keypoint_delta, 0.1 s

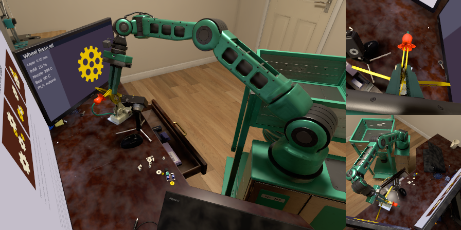R -279 481 818, -23 90 -37, -85 0 53, 13. Camera 651, -1 61 80, 100 1 0

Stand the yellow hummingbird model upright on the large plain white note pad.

R500501500528500484474500518
